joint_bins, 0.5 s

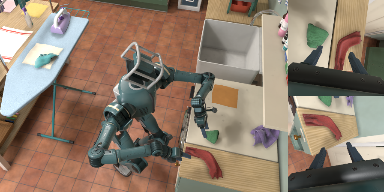R joints 131 64 -120 118 -79 39 -66, 498 -172 1021, 57 53 -63, 61 25 75, 60. L joints 88 32 -70 112 66 -93 98, 501 75 976, 53 -14 -84, 31 -89 34, 76. Torso joints 282. Base. Camera 739 -856 2458, -37 49 -79, 79 61 0

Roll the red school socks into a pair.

119 134 143 112 157 141 22 139 166 47 61 104 113 92 184 176 128 128 128 128
